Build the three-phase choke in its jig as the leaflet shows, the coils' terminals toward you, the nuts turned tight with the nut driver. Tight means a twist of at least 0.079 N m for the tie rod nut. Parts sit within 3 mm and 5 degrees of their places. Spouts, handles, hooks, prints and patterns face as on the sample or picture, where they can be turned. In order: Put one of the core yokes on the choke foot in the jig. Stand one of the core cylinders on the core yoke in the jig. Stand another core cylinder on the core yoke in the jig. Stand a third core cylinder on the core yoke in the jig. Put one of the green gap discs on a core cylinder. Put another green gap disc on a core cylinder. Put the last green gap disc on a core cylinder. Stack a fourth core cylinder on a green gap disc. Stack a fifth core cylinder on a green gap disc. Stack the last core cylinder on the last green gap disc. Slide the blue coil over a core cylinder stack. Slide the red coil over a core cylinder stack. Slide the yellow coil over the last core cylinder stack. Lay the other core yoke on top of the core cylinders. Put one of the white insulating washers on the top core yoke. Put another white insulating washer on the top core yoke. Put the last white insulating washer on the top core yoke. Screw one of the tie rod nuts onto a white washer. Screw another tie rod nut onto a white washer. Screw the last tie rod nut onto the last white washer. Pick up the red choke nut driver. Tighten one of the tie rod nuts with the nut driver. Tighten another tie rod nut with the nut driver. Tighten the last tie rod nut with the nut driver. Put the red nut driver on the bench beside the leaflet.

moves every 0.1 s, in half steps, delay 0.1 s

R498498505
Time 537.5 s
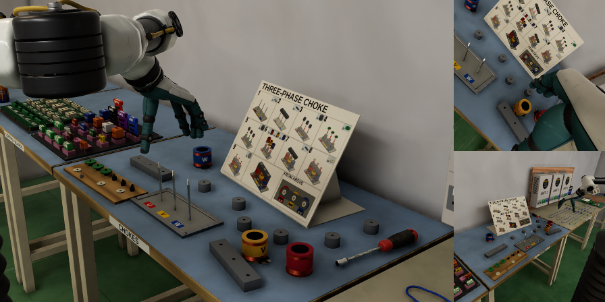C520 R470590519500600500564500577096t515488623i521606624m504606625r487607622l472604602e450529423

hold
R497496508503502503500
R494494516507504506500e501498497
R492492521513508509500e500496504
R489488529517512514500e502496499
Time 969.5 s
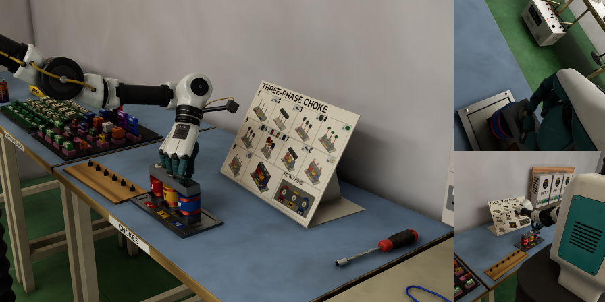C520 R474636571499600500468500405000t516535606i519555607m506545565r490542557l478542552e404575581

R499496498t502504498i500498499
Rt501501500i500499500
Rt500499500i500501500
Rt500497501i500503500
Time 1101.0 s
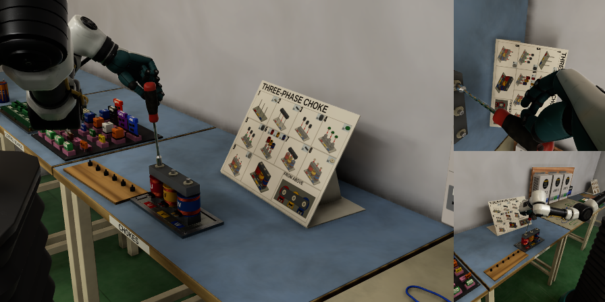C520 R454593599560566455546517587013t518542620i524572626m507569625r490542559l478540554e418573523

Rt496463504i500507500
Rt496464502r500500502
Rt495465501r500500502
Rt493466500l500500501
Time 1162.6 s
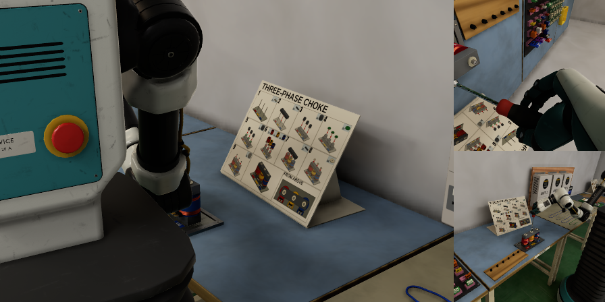C520 R465593586566558547434517573023t513523624i524563624m506559624r490544555l478542550e469599483

Rt505527492
hold
hold
R499496498499514498500
R499496498501524497500
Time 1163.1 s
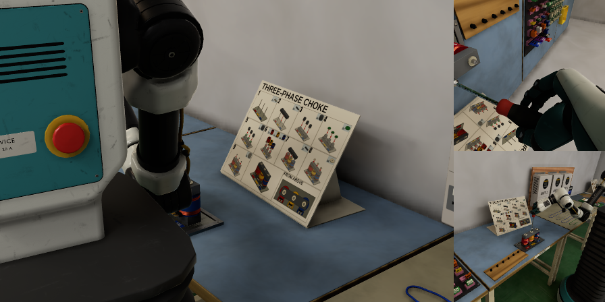C520 R465593586567558547434517573023t513523624i524563624m506559624r490544555l478542550e468599483

R497496499501526497500
R495494498502524499500t506527491m500493497
R497494497500518500500
hold
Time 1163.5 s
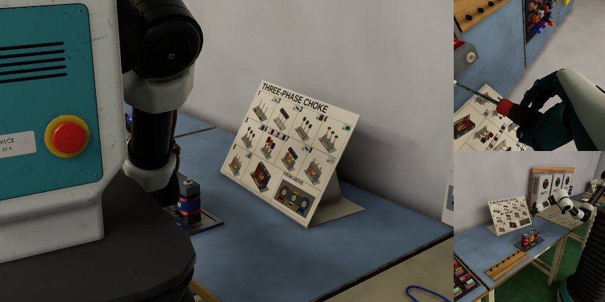C520 R465593586573557537446517582022t512524624i524563624m506558624r490544555l478542550e463598485

hold
R499494494500490500500
R499492494500478500500t508527491m500494498
R502492495498470501500
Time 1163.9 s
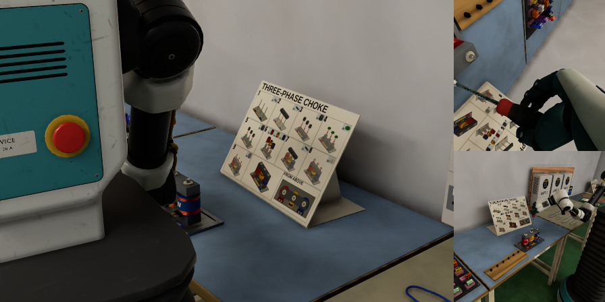C520 R465593586574557537446517582022t513523624i524563624m506558624r490544555l478542550e463598484

R500490496498468501500
R499490494499470503500
R498490495499474503500
R498494495499476503500
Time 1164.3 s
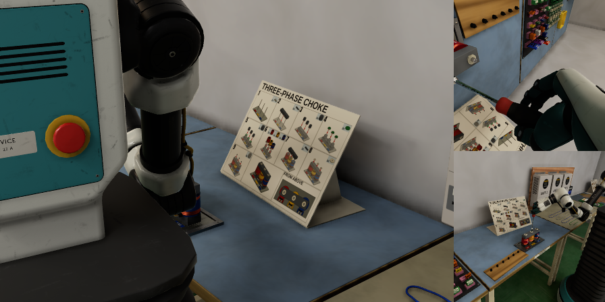C520 R465592586564556552429517568021t516524624i524563625m506558625r490544555l478542550e471600483

R498494496501476502500
R498496496499476503500
R500496496499476503500t501525492i497483494
R502496495499478503500
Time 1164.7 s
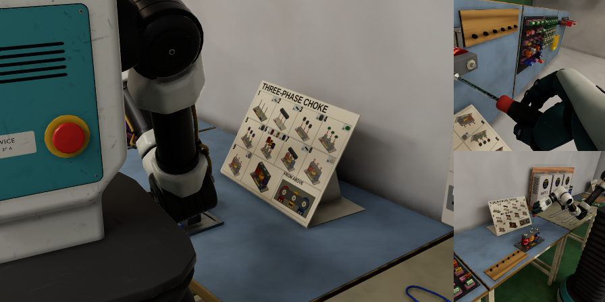C520 R465592586553557562418517555021t518525623i524564625m506558625r490544555l478542550e480600482

R502496495501478502500
R500494496501478502500
R499496494500478500500
R498496496500486500500
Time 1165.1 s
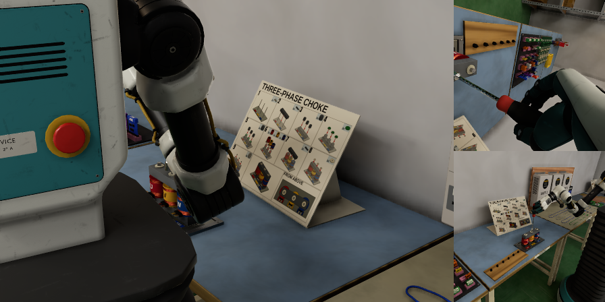C520 R465591586542558570410516541021t518526623i523565625m506558625r490544555l478542550e491599482

Rt500524492i498484494
hold
hold
R498496496500498500500
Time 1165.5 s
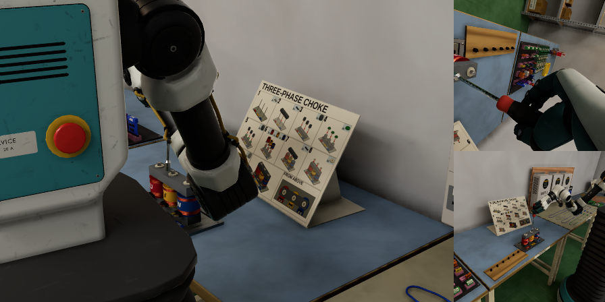C520 R465591586538558573408516535021t517526623i522564625m506558625r490544555l478542550e495598482

R498494496
R495486494494502505500
R488478488487506510500t499524492i499484495
R478476481478508514500
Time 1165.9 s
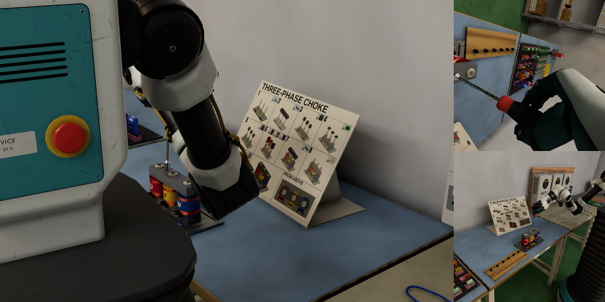C520 R464591585537560572407515535021t517526623i522564625m506558625r490544555l478542550e496597483

R473482475473510519500
R470484472472510521500
R468488468471508522500
R465490466471508522500
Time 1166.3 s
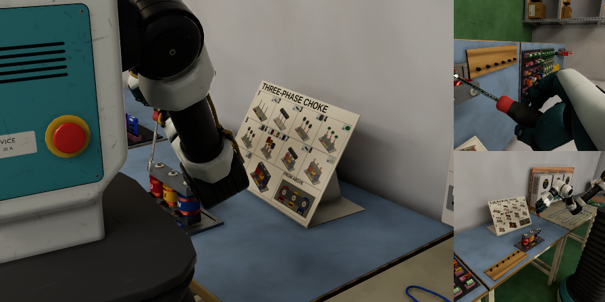C520 R458588580531577555408509539021t516525623i524564625m506558625r490544555l478542550e491594489

R466494463471508522500
R464496464471508522500
R464496464471506524500
R466500465473506523500
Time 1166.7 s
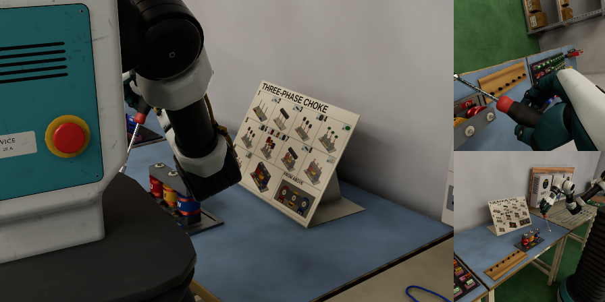C520 R452588573522590538409504542021t516525623i524564625m506558625r490544555l478542550e489593492

R469504466473506523500
R470506468471504524500
R471508469472504526500
R476510476475504522500
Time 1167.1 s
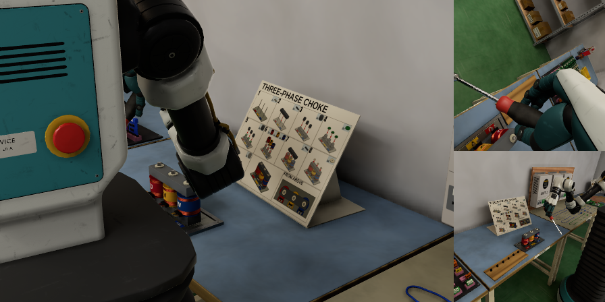C520 R445590565507598519411497545021t516525623i524564625m506558625r490544555l478542550e491592492

R483508481480502518500
R491502489488500512500
hold
Rt498524492
